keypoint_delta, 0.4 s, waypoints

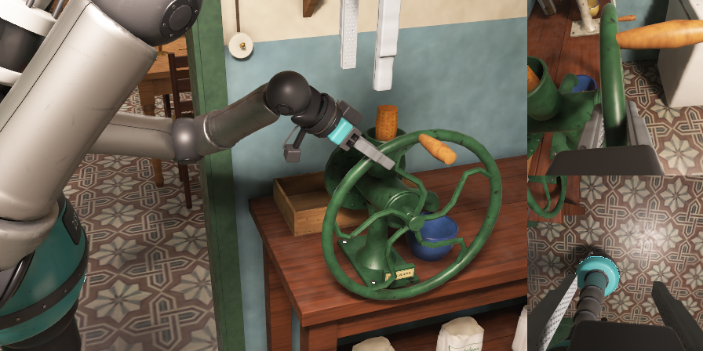R 107 159 559, 0 100 0, 25 0 -97, 80. L 198 397 813, 74 63 23, 27 3 -96, 20. Camera 743, -2 46 89, 100 3 0

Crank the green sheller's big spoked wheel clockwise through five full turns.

R502501500499499500499499500 L584468524488509513499511474
